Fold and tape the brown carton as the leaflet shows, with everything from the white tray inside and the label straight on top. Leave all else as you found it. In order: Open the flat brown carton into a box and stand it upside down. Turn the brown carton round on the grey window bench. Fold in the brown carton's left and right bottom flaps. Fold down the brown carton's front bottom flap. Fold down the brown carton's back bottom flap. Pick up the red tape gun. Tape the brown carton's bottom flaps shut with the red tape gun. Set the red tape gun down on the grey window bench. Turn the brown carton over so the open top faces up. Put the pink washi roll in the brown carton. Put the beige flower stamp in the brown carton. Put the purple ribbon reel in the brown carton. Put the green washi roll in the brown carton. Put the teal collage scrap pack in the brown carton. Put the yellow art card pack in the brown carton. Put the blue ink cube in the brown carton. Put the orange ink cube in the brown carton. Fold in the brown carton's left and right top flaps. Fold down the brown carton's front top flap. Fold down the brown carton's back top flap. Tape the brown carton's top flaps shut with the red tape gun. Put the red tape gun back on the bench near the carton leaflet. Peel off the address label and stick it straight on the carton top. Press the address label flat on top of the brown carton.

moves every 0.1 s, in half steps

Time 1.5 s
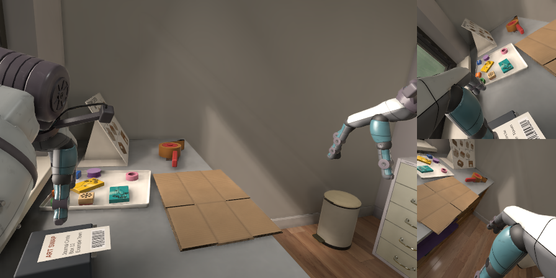C514 R597544399500600500459500591119t521486652i530630654m506630655e707532334 L431562363500600499542499409119t521513652i530370654m506370654e442565241

hold
R500492500e508476501 L500492500
R500474500e516440501 L498474501e505480504
R500454500503500500500e519414498 L498452501501500502500e508462504
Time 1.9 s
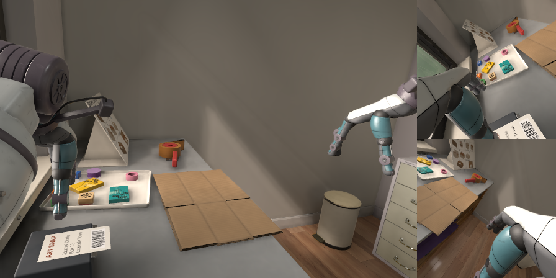C514 R597540399500600500459500591119t521486652i530630654m506630655e709526335 L431558363500600499542500409119t521513652i530370654m506370654e442564241

R500446500e516412498 L500442500e510452503
R500448500e510422497 L502448499e508452501
R500460500498500501500e508434494 L500462500e510458497
R500480500e505452494 L500482500499500498500e514472495
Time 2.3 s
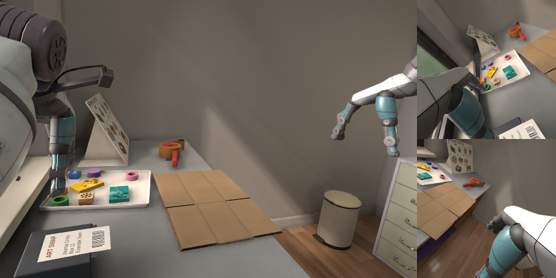C514 R597530399500600500459500591119t521486652i530630654m506630655e711510334 L431548363499600500542500409119t521513652i530370654m506370654e444553242

R500500500497500500500e505474496 L502504499
R500506500e502494499
R500502500
hold
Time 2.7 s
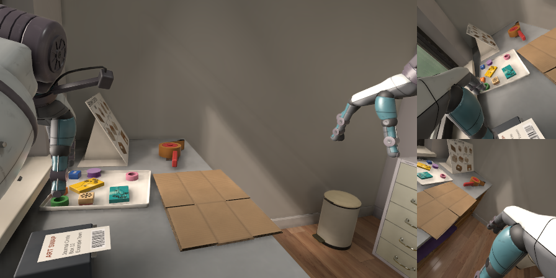C514 R597531399500600499459501591119t521486652i530630654m506630655e711507334 L431549363500600499542500409119t521513652i530370654m506370654e446552241

hold
hold
R497500500498500501500
R490504497496500505500
R484506495493502510500
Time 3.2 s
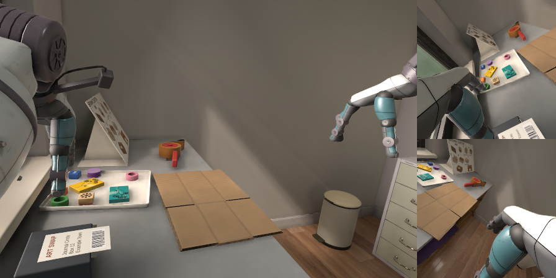C514 R596531398498600498459501591119t521486652i530630654m506630655e711507334 L431549363500600499542500409119t521513652i530370654m506370654e445552241

R477508490489504516500
R470512488486506521500e503502498
R462514484482508526500e503502498
R455512481478510530500e500508497
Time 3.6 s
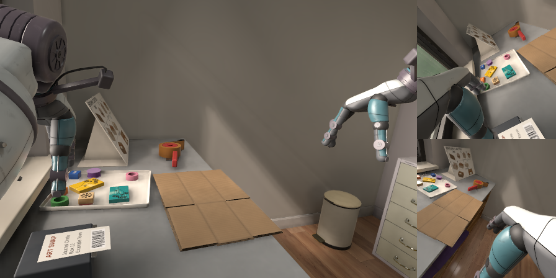C514 R589534395481597487463506593119t521486652i530630654m506630655e711508334 L431549363500600499542500409119t521513652i530370654m506370654e445553241

R450510478474512535500e499512496
R447508477468516540500e502510493
R445506477463518544500e500514493
R441498479457522546500e500516493
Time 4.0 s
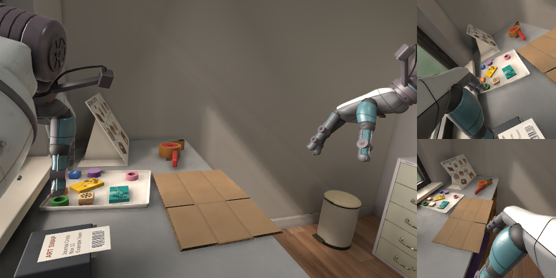C514 R576534389453582468471519594119t521486652i530630654m506630655e711511333 L431549363500600499542500409119t521513652i530370654m506370654e445552241

R441492482451526551500e500518493
R443486488445528553500e498522491
R448480495440532553500e501522489
R455472507434536556500e500520487
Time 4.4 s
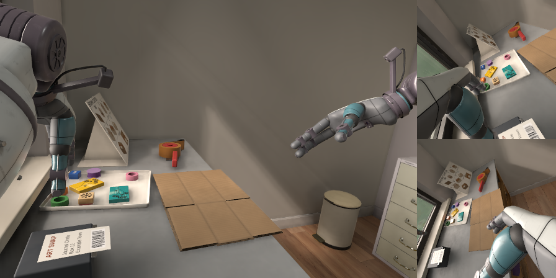C514 R564530386424548456478544587119t521486652i530630654m506630655e710515331 L431549363500600499542500409119t521513652i530370654m506370654e445552241

R463472518428540558500e502522486
R473468534422542560500e502524486
R483470543417542559500e500524487
R492466549412542560500e500520487
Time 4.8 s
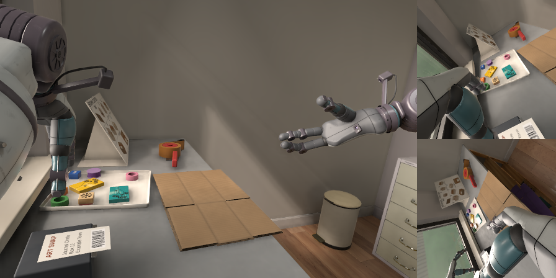C514 R556519395404482477472580554119t521486652i530630654m506630655e710520329 L431549363500600499542500409119t521513652i530370654m506370654e445553241

R498464547409540559500e501516489
R500462540409536559500e500512493
R501460534409530559500e499506496
R504462532408526558500e497504500
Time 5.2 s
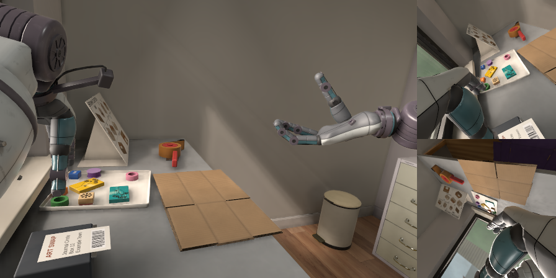C514 R557511405418446520448584512119t521486652i530630654m506630655e710523327 L431549363500600499542500409119t521513652i530370654m506370654e445552241

R510468535408524558500e496506501
R517478542409526559500
R522488549411528558500
R526504550411528558500
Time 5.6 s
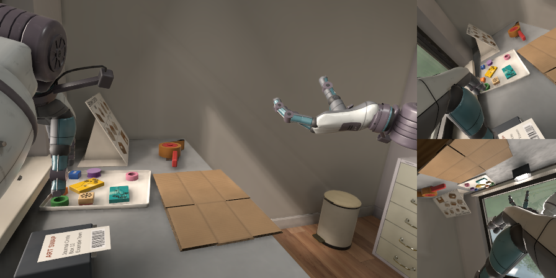C514 R563506417455453576413544476119t521486652i530630654m506630654e709524328 L431549363500600499542500409119t521513652i530370654m506370654e445552241

R529518548411528555500
R529536538412528553500
R528548529415528550500
R527558522418530548500
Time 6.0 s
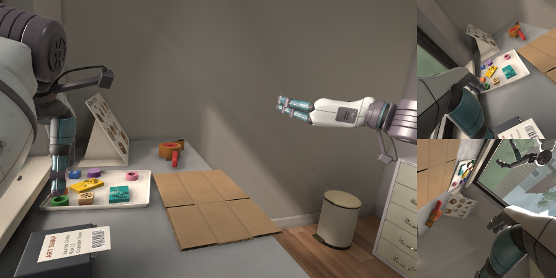C514 R570516426484499599402493484119t521486652i530630654m506630654e706527329 L431549363500600499542500409119t521513652i530370654m506370654e445552241

R529558521421532545500
R533550523426536539500e476524505
R539542528433538534500e472528509
R543536530441538528500e469532509
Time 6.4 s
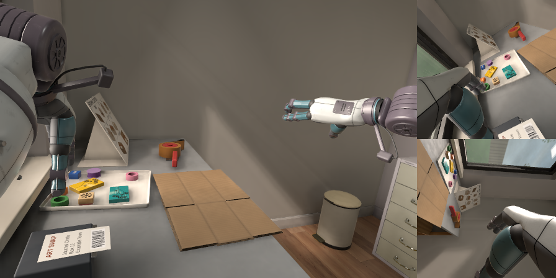C514 R578529431503548588408467521119t521486652i530630654m506630654e702532330 L431549363500600499542500409119t521513652i530370654m506370654e445552241

R544534524444536523500e466534508
R539528515447532520500e465532507
R535528503449528519500e466530506
R531530494449524516500e468530504
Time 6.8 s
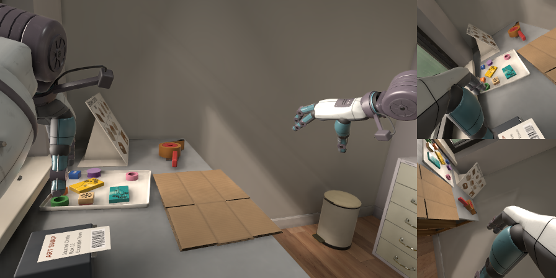C514 R587537432510578561421469553119t521486652i530630654m506630654e695538331 L431549363500600499542500409119t521513652i530370654m506370654e445553241

R523526485453518514500e468526504
R517524479455516514500e470524503
R516522475457514513500e475520504
R515524473460512510500e480518503
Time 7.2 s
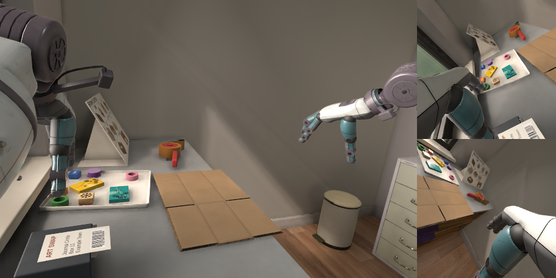C514 R591543426506595532430482569119t521486652i530630654m506630654e689543331 L431549363500600499542499409119t521513652i530370654m506370654e445552241

R515520473463508508500e484512502
R513516475468508507500e488508501
R513516477472506506500e493504500
R511516481476506505500e497504500
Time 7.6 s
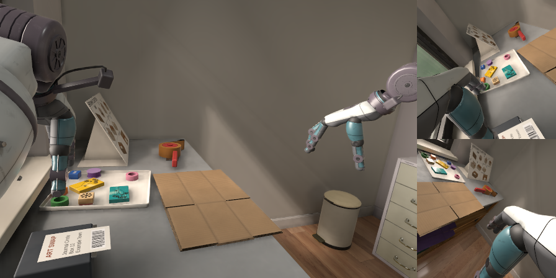C514 R593547420502600510434494575119t521486652i530630654m506630654e687546331 L431549363500600499542500409119t521513652i530370654m506370654e445552241

R509510485481504505500e497502500
R507506490485502504500e497502500
R504504492491502502500
R502504496496502501500
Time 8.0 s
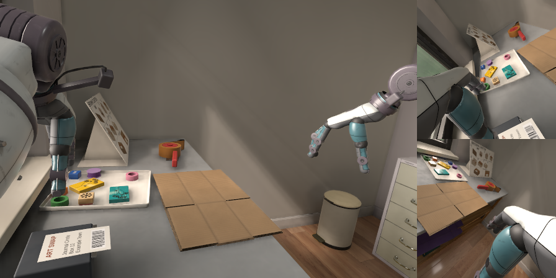C514 R594548417500600501436500577119t521486652i530630654m506630654e687546331 L431549363500600499542500409119t521513652i530370654m506370654e445552241

hold
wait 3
B500499501
B500497502
B500495503
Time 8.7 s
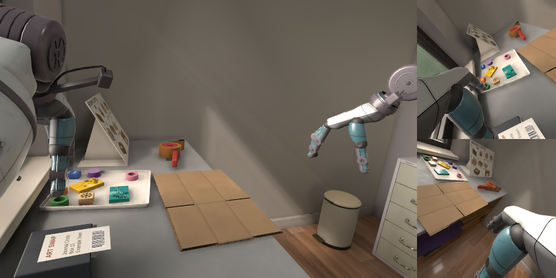C514 R594548417500600500436500577119t521486652i530630654m506630654e687546331 L431549363500600499542500409119t521513652i530370654m506370654e446552241

B500494504
B500493505
B500492506
B501491507
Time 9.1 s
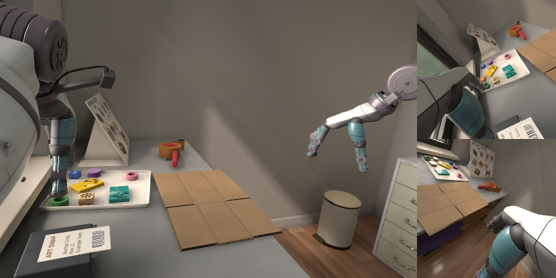C514 R594548419500600500435500576119t521486652i530630654m506630654e688546334 L432549362500600499543500410119t521513652i530370654m506370654e448552240

B501490507
B500488508
B500487509
B500486510
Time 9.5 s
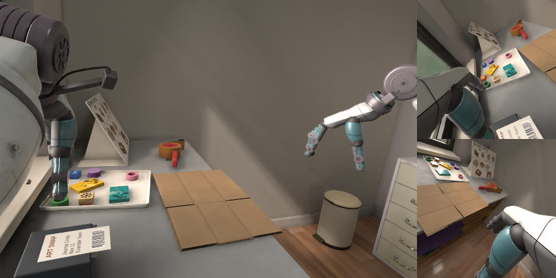C514 R593549421500600500433500574119t521486652i530630654m506630654e689546338 L433549360500600499545499411119t521513652i530370654m506370654e452552239

B501484511
R500500500 B501483512
B501482513
B501481514
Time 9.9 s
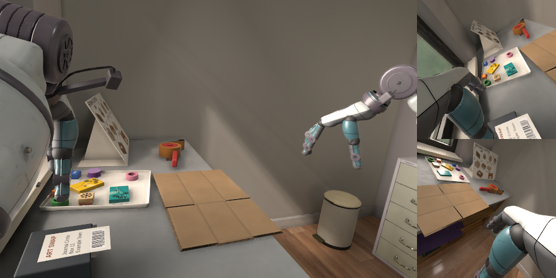C514 R593549424500600500431500572119t521486652i530630654m506630654e691546345 L434549358500600499549500413119t521513652i530370654m506370654e457552238

B501480514
B500479515
B500477516
B501476517
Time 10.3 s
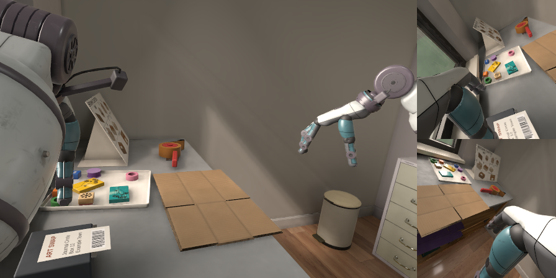C514 R592548428500600500428500569119t521486652i530630654m506630654e693546354 L435549356500600499552500414119t521513652i530370654m506370654e465552236

B501475518
B501474518
B501473519
B502472520
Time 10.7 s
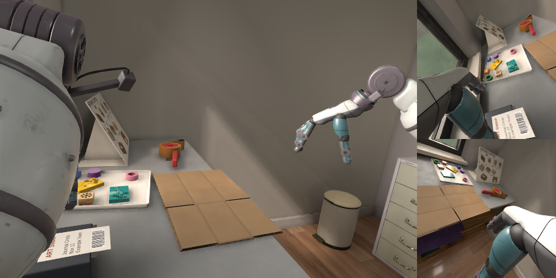C514 R590548434500600500424500565119t521486652i530630654m506630654e696546364 L438549352500600499557500418119t521513652i530370654m506370654e473552235

L500500500 B502471521
B501470521
B501470521
B501469522
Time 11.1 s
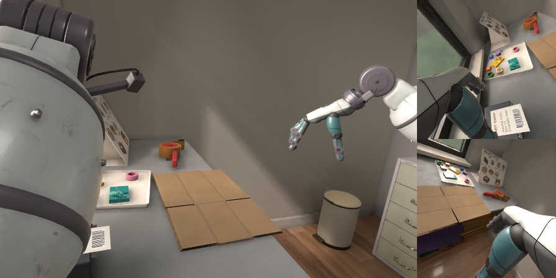C514 R587549439500600500420500560119t521486652i530630654m506630654e697546377 L441549349500600499562500421119t521513652i530370654m506370654e483552234

B502468523
B502466524
B502466524
B501465525
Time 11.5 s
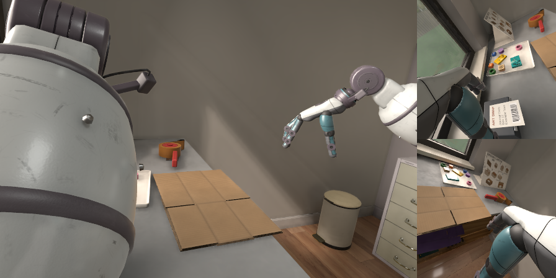C514 R584548446500600500416500554119t521486652i530630654m506630654e698546391 L445549345500600499567500426119t521513652i530370654m506370654e495552233

B501464525
B502463526
B502463526
B502463527
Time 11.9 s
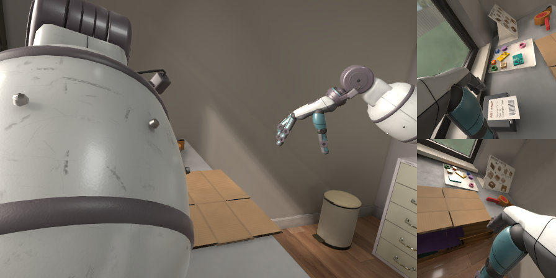C514 R581548452500600500412500548119t521486652i530630654m506630654e698546406 L449549341500600500573500431119t521513652i530370654m506370654e507552233

B502462527
B502461527
B502461528
B502460528
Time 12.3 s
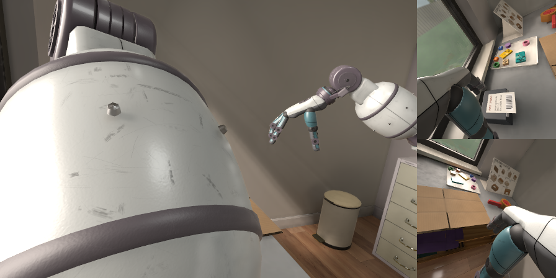C514 R576548458500600500409500541119t521486652i530630654m506630654e697546422 L454549337500600500578500437119t521513652i530370654m506370654e521552235

B502459529
B502459529
B502459529
B502459529
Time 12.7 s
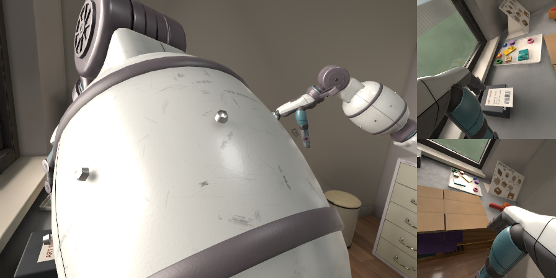C514 R571548465500600500406500533119t521486652i530630654m506630654e694546439 L459549334500600500583500444119t521513652i530370654m506370654e535552237

B502458530
B502458530
B502458530
B502458530
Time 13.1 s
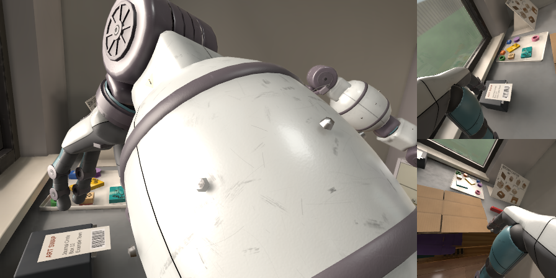C514 R565548470500600500403500525119t521486652i530630654m506630654e690546456 L464549331500600500587500451119t521513652i530370654m506370654e549552241

B503457530
B503457530
B502457530
B502457531
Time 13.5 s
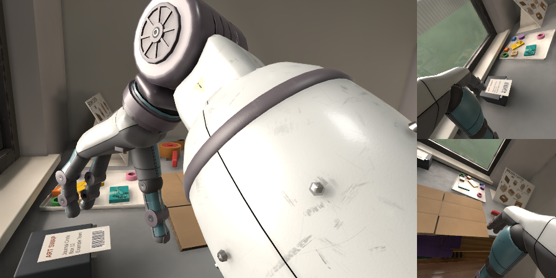C514 R558549477500600500401500516119t521486652i530630654m506630654e684546473 L471549328500600500591500460119t521513652i530370654m506370654e562552247

B502457531
B502457530
B502458530
B502458530
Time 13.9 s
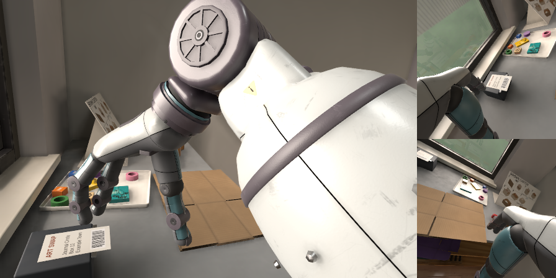C514 R551548482500600500400500507119t521486652i530630654m506630654e677546490 L478549326500600500595500468119t521513652i530370654m506370654e576552253

B502458530
B502458530
B503458530
B503458530
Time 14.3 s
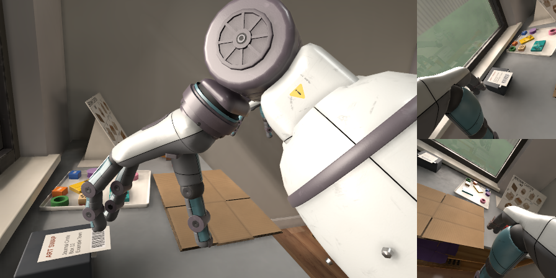C514 R543548486500600500400500498119t521486652i530630654m506630654e668546505 L484549325500600500597500476119t521513652i530370654m506370654e588552260

B502458529
B502459529
B502459529
B502460528
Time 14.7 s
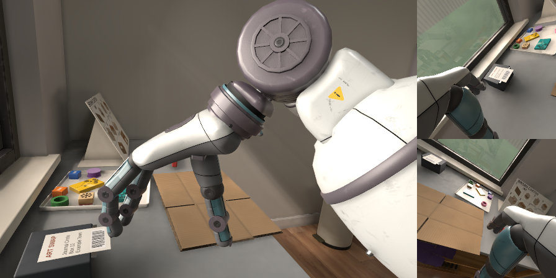C514 R535548490500600500401500489119t521486652i530630654m506630654e658546519 L490549324500600500599500485119t521513652i530370654m506370654e600552269

B502461528
B502461528
B502461528
B502462527
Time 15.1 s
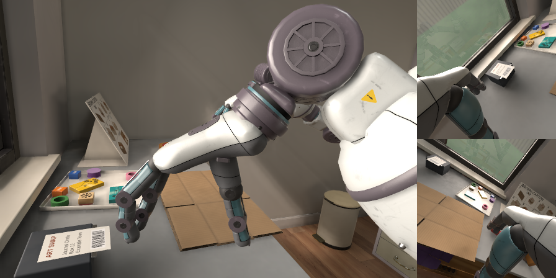C514 R527548493500600500402500481119t521486652i530630654m506630654e647546532 L496549323500600500600500493119t521513652i530370654m506370654e610552278

B502463526
B501463526
B501464525
B502465525
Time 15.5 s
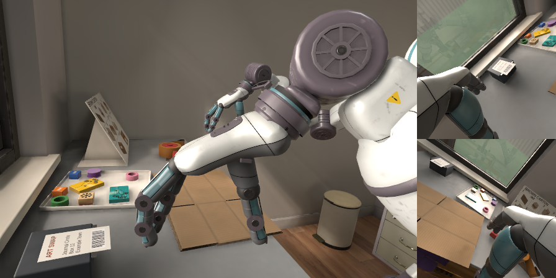C514 R520548495500600500404500474119t521486652i530630654m506630654e637546543 L502549324500600500600500501119t521513652i530370654m506370654e619552287

B502465524
B502466524
B501467523
B501468523
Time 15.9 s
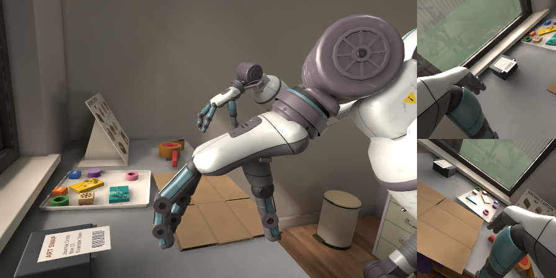C514 R513549497500600500406500467119t521486652i530630654m506630654e626546553 L507549325500600500600500508119t521513652i530370654m506370654e627552296

B501469522
B502470522
B502471521
B501471520
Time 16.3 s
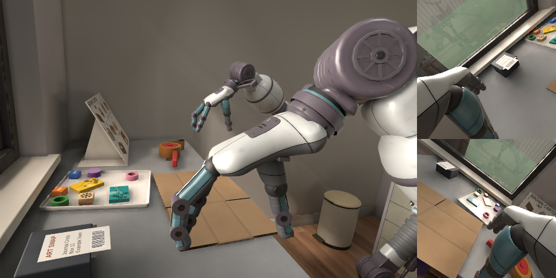C514 R507548497500600500408500461119t521486652i530630654m506630654e616546561 L512549325500600500599500514119t521513652i530370654m506370654e633552304

B501472519
B501474519
B501475518
B501476517
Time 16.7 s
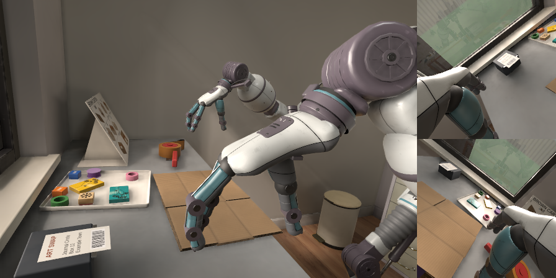C514 R502548498500600500410500456119t521486652i530630654m506630654e607546567 L516549326500600500598500520119t521513652i530370654m506370654e638552312

B501477516
B501478516
B501479515
B501480514
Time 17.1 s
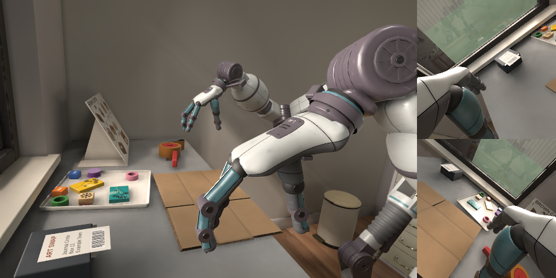C514 R497548498500600500412500452119t521486652i530630654m506630654e599546572 L520549327500600500597500524119t521513652i530370654m506370654e642552319

B500481513
B500482513
B501484512
B501485510
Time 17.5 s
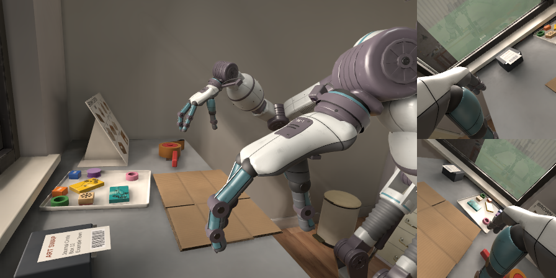C514 R494548498500600500414500449119t521486652i530630654m506630654e592546576 L522549328501600500596500527119t521513652i530370654m506370654e645552324

B500486509
B500487509
B501489508
B501490507
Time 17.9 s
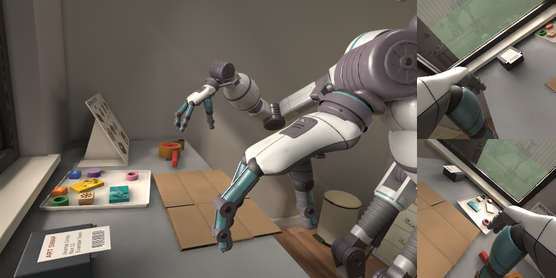C514 R491548498500600500416500446119t521486652i530630654m506630654e588546579 L524549329500600500595500530119t521513652i530370654m506370654e647552328

B500491506
B500493506
B500494505
B500495504
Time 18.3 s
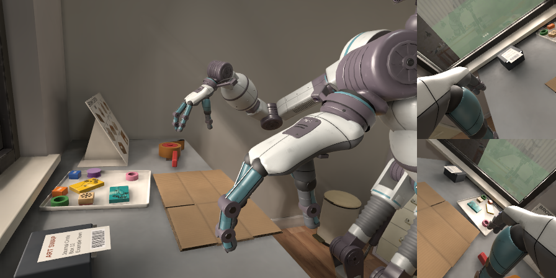C514 R489548497500600500417500445119t521486652i530630654m506630654e585546580 L525549329501600500595500532119t521513652i530370654m506370654e648552330

B500496502
hold
hold
hold
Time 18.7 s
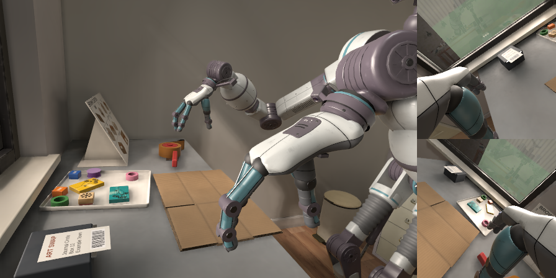C514 R488549498500600500417500445119t521486652i530630654m506630654e584546580 L525549330501600500595500532119t521513652i530370654m506370654e648552331

hold
Le504492489
Le514474469
Le520458454
